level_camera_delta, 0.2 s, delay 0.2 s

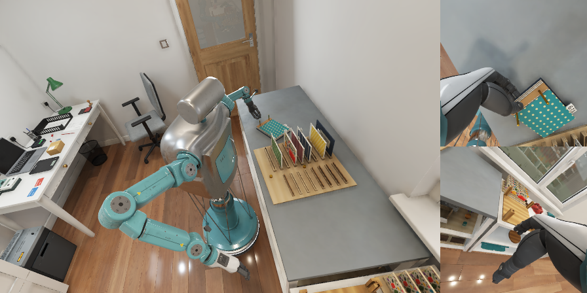R -136 913 266, 0 100 0, 93 0 -38, 96, tips 15 -12 123, 21 106 124, 4 106 125. L 103 1011 1351, 52 36 -78, 21 -93 -28, 13, tips 15 -33 125, 21 -61 126, 4 -61 125. Base. Camera 1076, -14 68 72, 98 20 0

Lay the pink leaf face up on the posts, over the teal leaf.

R500500500 L512482491511506494504t500503500i500498500m500498500 B500500500
